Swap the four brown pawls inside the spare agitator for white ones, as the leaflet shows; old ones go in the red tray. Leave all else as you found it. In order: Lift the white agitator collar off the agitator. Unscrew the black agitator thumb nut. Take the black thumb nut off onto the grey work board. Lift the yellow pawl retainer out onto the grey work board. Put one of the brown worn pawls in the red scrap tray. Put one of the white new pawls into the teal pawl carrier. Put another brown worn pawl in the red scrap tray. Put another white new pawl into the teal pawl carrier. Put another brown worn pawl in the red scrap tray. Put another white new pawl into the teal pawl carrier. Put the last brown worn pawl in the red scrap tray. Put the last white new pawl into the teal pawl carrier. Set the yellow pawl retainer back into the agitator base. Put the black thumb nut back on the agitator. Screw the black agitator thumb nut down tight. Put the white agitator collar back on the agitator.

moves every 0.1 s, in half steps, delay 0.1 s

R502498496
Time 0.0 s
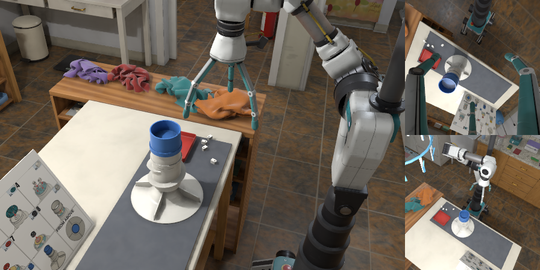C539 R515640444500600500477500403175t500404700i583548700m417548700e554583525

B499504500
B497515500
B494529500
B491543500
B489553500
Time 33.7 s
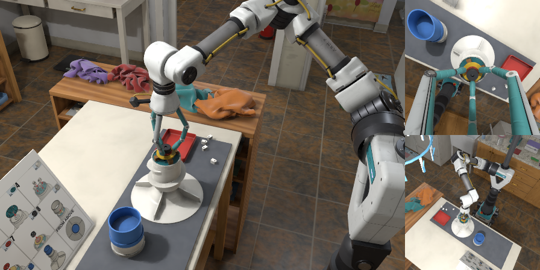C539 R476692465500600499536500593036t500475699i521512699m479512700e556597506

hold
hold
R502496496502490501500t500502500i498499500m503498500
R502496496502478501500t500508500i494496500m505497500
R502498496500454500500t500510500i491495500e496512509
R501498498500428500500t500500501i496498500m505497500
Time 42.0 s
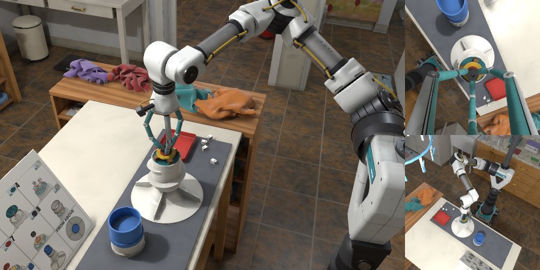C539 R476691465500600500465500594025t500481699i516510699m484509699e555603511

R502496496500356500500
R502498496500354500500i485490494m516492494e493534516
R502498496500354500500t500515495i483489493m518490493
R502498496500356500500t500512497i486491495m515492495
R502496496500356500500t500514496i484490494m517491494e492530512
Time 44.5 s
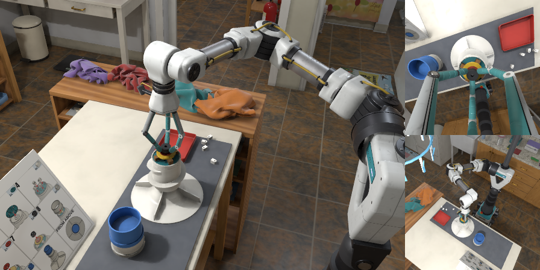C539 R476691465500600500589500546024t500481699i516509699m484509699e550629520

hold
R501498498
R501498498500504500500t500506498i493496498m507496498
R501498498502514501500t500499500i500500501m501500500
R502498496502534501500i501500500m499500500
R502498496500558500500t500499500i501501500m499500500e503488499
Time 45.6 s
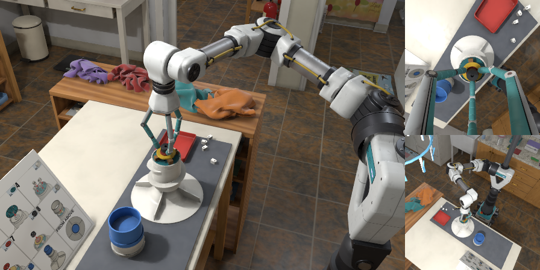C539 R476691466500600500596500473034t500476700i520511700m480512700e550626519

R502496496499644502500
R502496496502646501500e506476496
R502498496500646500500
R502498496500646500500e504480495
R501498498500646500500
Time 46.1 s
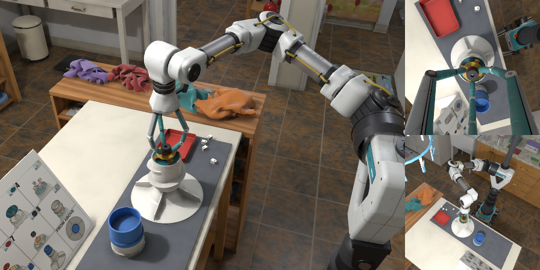C539 R476691465500600500526500403036t500476700i521512700m479512700e551622519

R501496498500646500500e505476494
R502498496500646500500
R502496496500644500500e506472492
R502498496500644500500
R503498499500646500500e507470490
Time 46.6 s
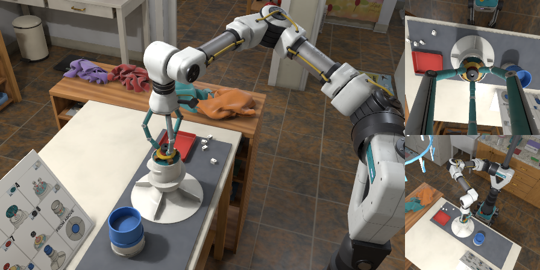C539 R476691465500600500429500429036t500476700i521512700m479512700e552617517

R503498497500646500500
R503496499500646500500
R502496496500644500500e506472487
R501496498500636500500
R502498496500618500500
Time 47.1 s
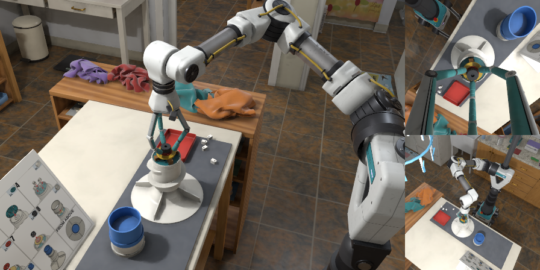C539 R476691465501600500403501526036t500476700i521512700m479512700e554611515

R502498496502586501500
R503498499502550501500
hold
hold
R502498496
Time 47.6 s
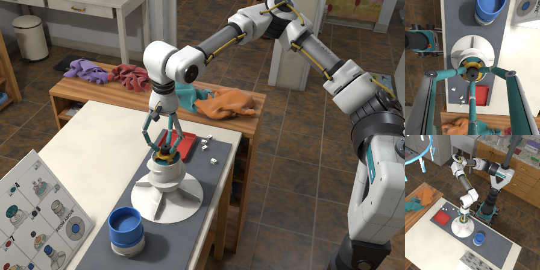C539 R476691465500600500426500568036t500476700i521512700m479512700e554607513

hold
R502498496500498500500t500503500i497499500m503498500
R502498496500490500500t500506500i495497500m505497500
R503498499500478500500i495497500m505497500e501502503
R501498498500454500500t500506500i495497500m505497500
R502498496500428500500t500504499i495497498m505497498
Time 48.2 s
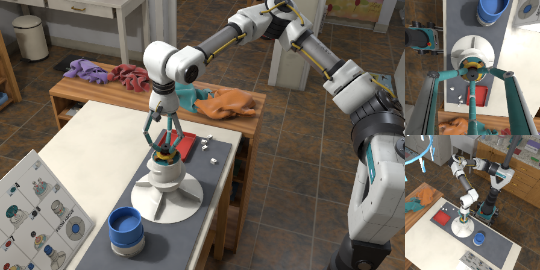C539 R476691465500600500422500562027t500480700i517510700m483509700e554607513

R502498496500396500500t500510496i487492495m513494495
R503498499500374500500t500516493i480487491m521490491e495530515
R503496499500360500500t500517494i480486491m523489491
R502496496500354500500e494530513
R502496496500352500500m521489492
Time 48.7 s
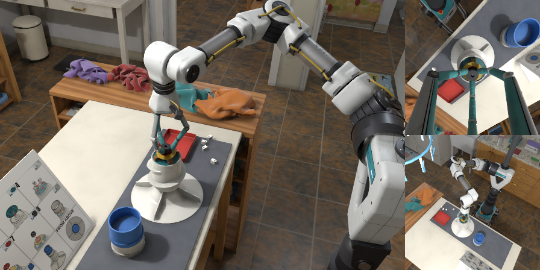C539 R476691465500600500401500487023t500482699i516509699m484509699e553612515

R502496496500352500500e493530510
R502496496500352500500
R502496496500352500500e494528508
R502496496500352500500
R502496496502352501500e495524506
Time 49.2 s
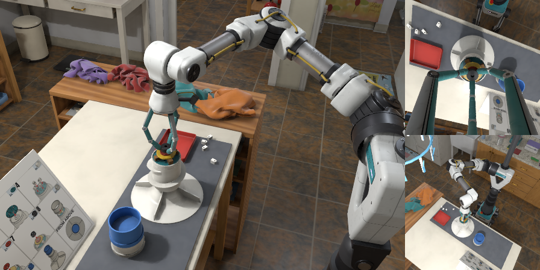C539 R476691465500600499463499407023t500482699i516509699m484509699e552618518

R502496496502352501500
R502496496502352501500e494522504
R502496496500352500500
R503496497500352500500e494522504
R503496497500350500500
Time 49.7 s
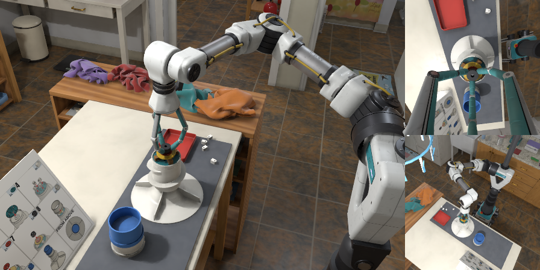C539 R476691465500600500563500423023t500482699i516509699m484509699e551623519

R503496497502350501500e496522505
R503496497502352501500
R502494496502356501500e497518503
R501496498500370500500
R501496498500394500500
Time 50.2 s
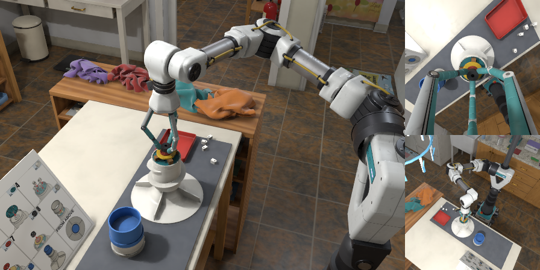C539 R476691465500600500599500517023t500482699i516509699m485509699e550627519

R501494498500430500500
hold
hold
hold
R503498497
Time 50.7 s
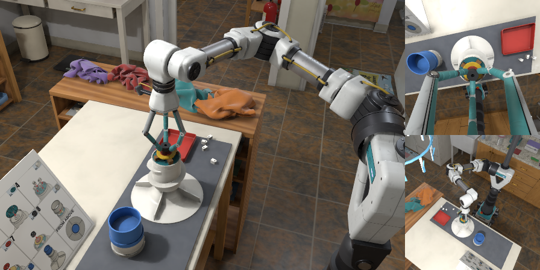C539 R476690465500600500584500554023t500482699i516509699m485509699e550629520

hold
R503496497
R502492496
R502486496
R502480496
R505474489
R508470473e498482490
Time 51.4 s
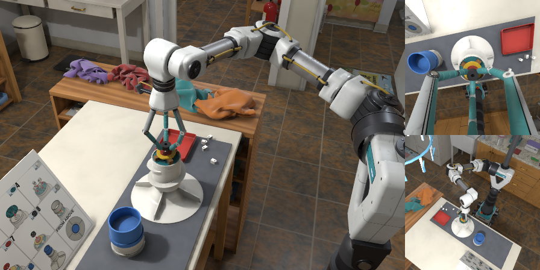C539 R476689465500600500584500554023t500482699i516509699m485509699e550629519

R517472444e489480480
R526478409t500515495i478488491m521488491e478480466
R535496380e468486455
R536516367e463496450
R536546371e462508452
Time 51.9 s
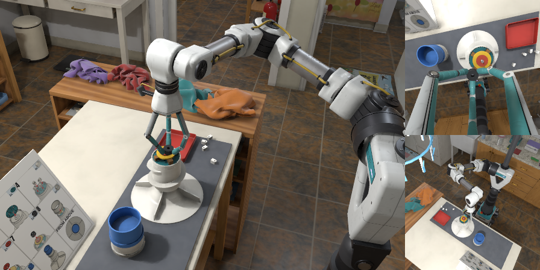C539 R480685453500600500584500554023t500482699i516509699m485509699e547625514

R532578390e463526459
R527604407
R523620420
R521628428
R520632437e472568474
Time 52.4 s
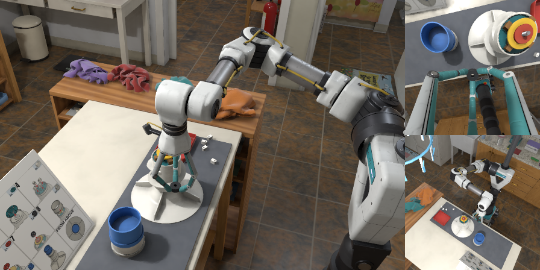C539 R486701431500600500584500554023t500482699i516509699m485509699e539630505

R517636448e476570476
R512636464e483570484
R508626477e488568488
R505604489
R505578494
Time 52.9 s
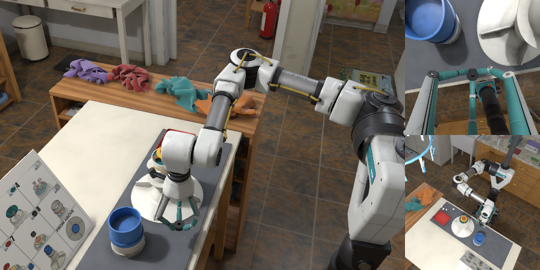C539 R488729421500600500584499554023t500482699i516509699m485509699e534644500

R503552497
R501530498
R501518498
R501510498
hold
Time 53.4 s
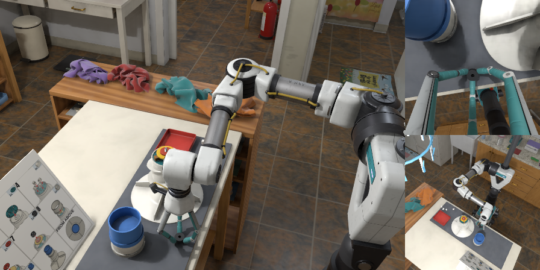C539 R488741421500600500584500554023t500482699i516509699m485509699e533651499

hold
hold
Rt500511497i484490493m516491494
Rt500504499i494497498m505497498
Rt500499500i500501500m499500500
Rt500499500i501501500m499501500
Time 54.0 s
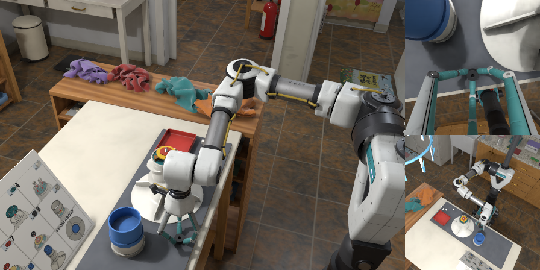C539 R488742421500600500584500554024t500482699i517509699m484509699e533651499

Rt500498500i501500500m499501500
Rt500498500i502500500m499501500
Rt500495500i505503500m495503500
Rt500489500i510506500m490505500
Rt500484501i513508500m487507500
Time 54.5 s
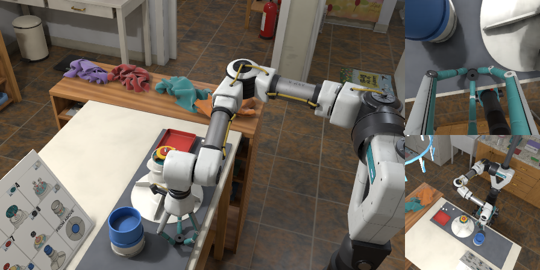C539 R488742421500600500584500554033t500477699i520511700m481512699e533651499

Rt500483501i514508500m486508500
Rt500490500
hold
hold
hold
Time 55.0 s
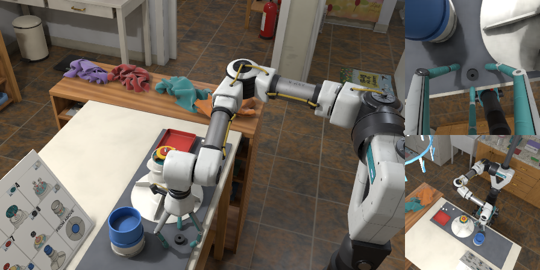C539 R488742421500600500584500554073t500457699i537521700m463521699e533651499

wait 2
R502496496
R502486496
R502472496502502501500
R501452498502516501500
R502430501500532500500
R499402506500560500500e509444513
R497378516500582500500
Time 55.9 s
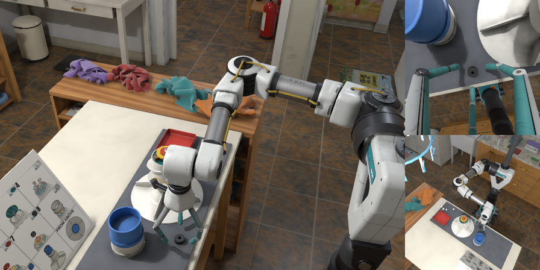C539 R488735421500600500588500547073t500457699i537521700m463521699e533648499

R493366530500598500500
R490364542500604500500
R487364553501606498500e530424527
R484366559501606498500e531422523
R484370565501608498500e535426525
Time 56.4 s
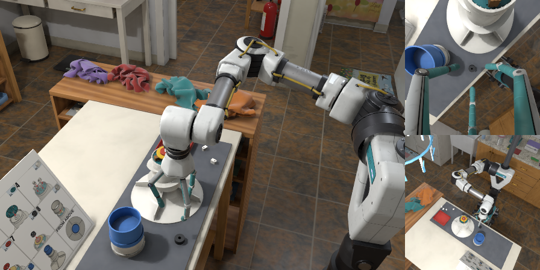C539 R487709427499600500599501483073t500457699i537521700m463521699e537633504

R482380575500608500500e538436528
R479406596500608500500e544452539
R475434614500604500500e544466544
R472464626501594498500e544484548
R473488624501580498500e539498546
